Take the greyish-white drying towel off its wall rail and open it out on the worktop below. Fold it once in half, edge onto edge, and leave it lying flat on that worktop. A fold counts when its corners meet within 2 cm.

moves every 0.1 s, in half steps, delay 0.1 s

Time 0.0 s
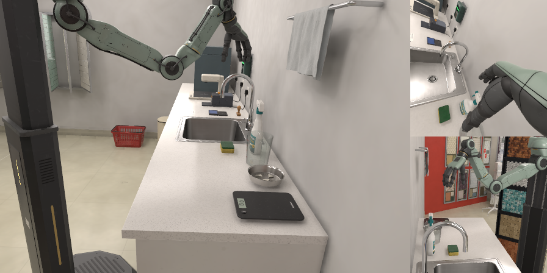C519 R534521597500600500570500572115t519487648i527625649m505626650r484626645e465531560

hold
R500500496500502496500t500502501i500499501m500499500r500499500
R498502488499508487500t500506502i500497501m500498500r500496500
R498504480496516472500t500503501m500497500r500497500
R497506471495522456500t500506501m500499500r500495500
R497510462491526450500t500514503i500494502m500497501r500496500
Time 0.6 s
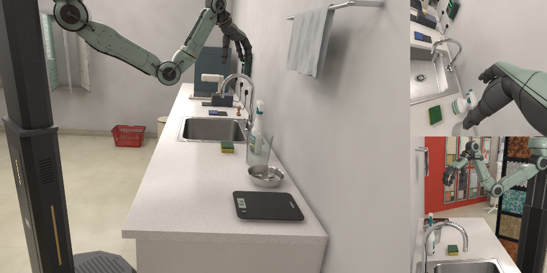C519 R535521594515599498575490566112t519491649i527622650m505623650r484623645e462537560

R499512456484530450500t500502500i500498500m500497500r500497500
R503514451477532451500t500500499i500496500m500494500r500496500
R507516449471532455500t500497498i500495499m500492500r500495500
R509516447464530461500t500503499i500492499m500490500r500492500
R509516447457530464500t500507500i500491500m500489500r500495500
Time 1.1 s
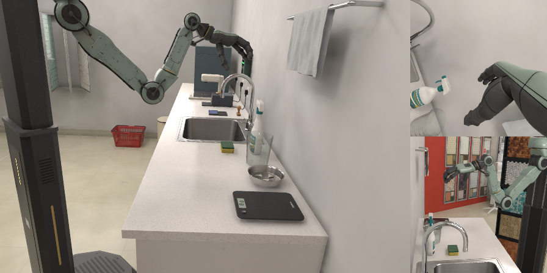C519 R537524579553580471580464548099t520497649i527614650m505616650r484616645e444558563

R508516449450528470500t500509500i500490500m500489500r500494500
R510518452446526475500t500510500i500495500m500495500r500495500
R512518455441522479500t500510500i500495500m500495500r500492500
R514520456439520485500t500508500i500496500m500495500r500491500
R513518458439518489500t500508500i500493500r500489500
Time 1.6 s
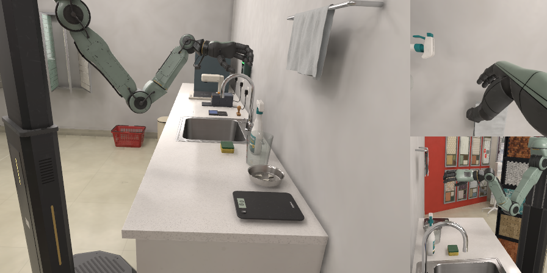C519 R540527564556541428583467546073t519511649i527603650m505603650r484605645e429570564

R512520457439516491500t500502500i500496500m500495500r500495500
R512518457437514495500t500502500i500496500m500495500r500495500
R510518456438514498500t500503500i500495500m500494500r500495500
R509518458439512500500t500507500i500492500m500494500
R510518456438510502500t500509500i500495500m500494500r500495500
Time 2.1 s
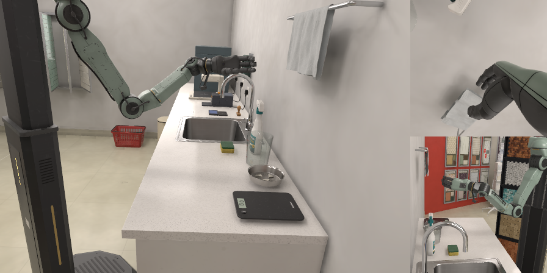C519 R543529551545489411588490546059t519517649i527595650m505595650r484594645e421575560

R511518455438510502500t500504500i500494500m500494500r500495500
R509518454439512505500t500504500i500494500m500494500r500495500
R509516454440510507500t500501499i500498499m500499499r500495500
R509514454442510508500t501511498i500494499m500497499r500497500
R506512461451508508500t500501500i500499500r500499500
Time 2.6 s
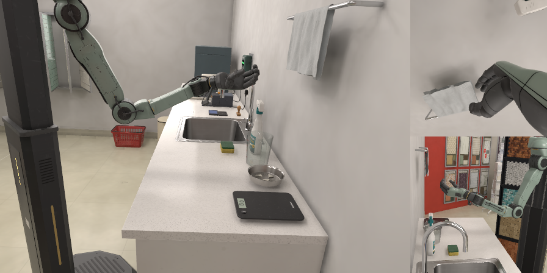C519 R545532539539443428592518535044t520525649i527587650m505588650r484587645e416579552

R505508474465506505500t500502500i500499500m500499500
R502504486481504503500t500508499i500495499m500497500
Rt500499500i500501500m500500501
R500498500499500502500
Ri500503501m500501500
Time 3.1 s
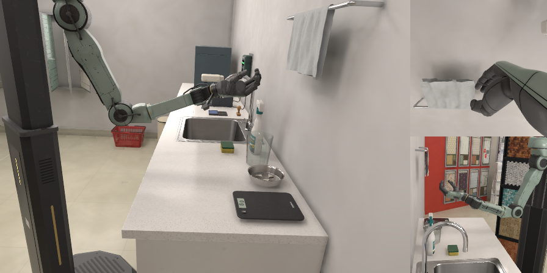C519 R546532535538429441592529525034t520531648i527584649m505585650r484587645e414580548

hold
hold
R504500500
R513498499
R531498498
R551498498
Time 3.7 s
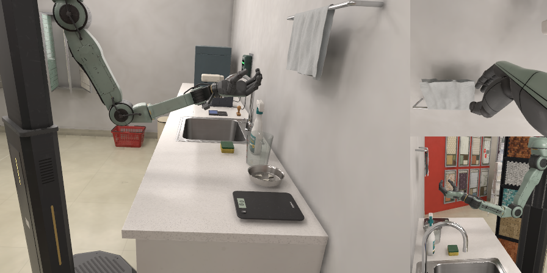C519 R547532534539429441592529525040t520527648i527585650m505585650r484587645e415580548

R567496496
R575496493
R574494494
R567494496
R552496496
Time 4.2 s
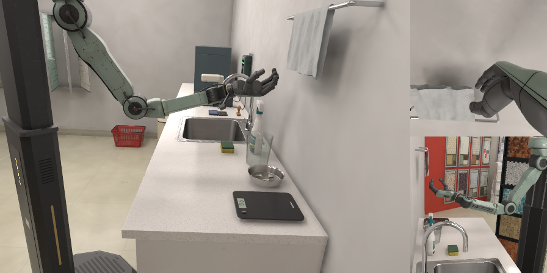C519 R565531533538429441593529525040t520527648i527585650m505585650r484587645e431571549

R534498497
R518500499500498500500
hold
hold
R498498499
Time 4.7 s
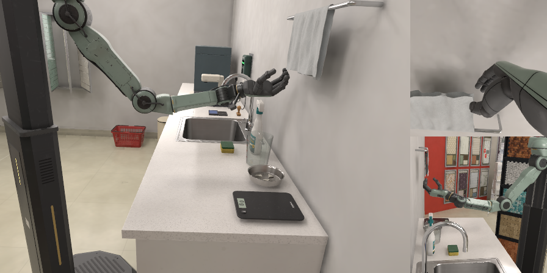C519 R574530533538429441592528526040t520527648i527585650m505586650r484587645e439565550

R500494496
R499490491
R500484485
R498478480
R496472479
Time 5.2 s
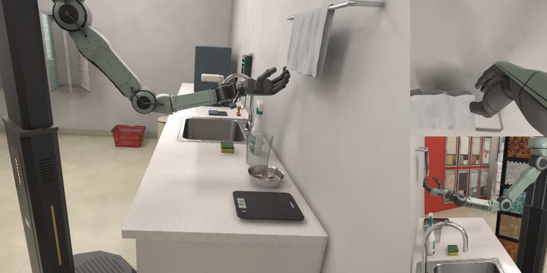C519 R574528531538429441592529526040t520527648i527585650m505586650r484587645e439566549

R496474479
R494474478
R492476479
R491478481
R489478480
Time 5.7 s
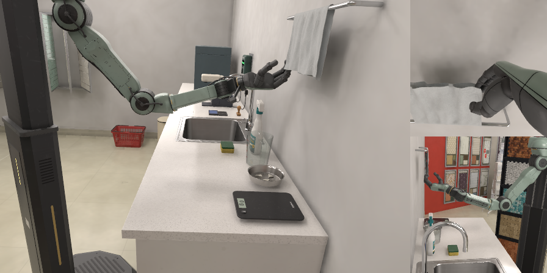C519 R572521525539429441592529526040t520527648i527585650m505586650r484587645e438566546

R491482485
R493488491
hold
hold
hold
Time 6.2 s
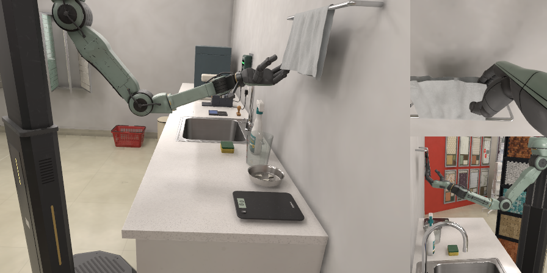C519 R570517521539429441592529526040t520527648i527585650m505586650r484587645e437567545

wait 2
Rt500503500i500496500m500497500r500496500
Rt500505500i500494500m500495500r500495500
Ri500494500r500495500
Rt500504500i500494500m500495500r500495500
Rt500503500i500494500m500495500r500495500
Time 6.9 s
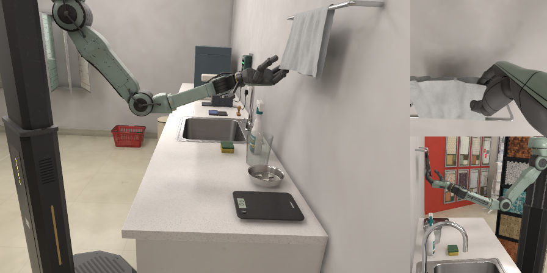C519 R570517521538429441592529526030t520531648i527579650m505581650r484581645e437567545

Rt500503500i500494500r500495500
Rt500503500i500494500m500495500r500495500
Rt499504500i500494500m500495500r500495500
Ri500494499m500495500r500495500
Rt500504500i500494499m500495500r500495500
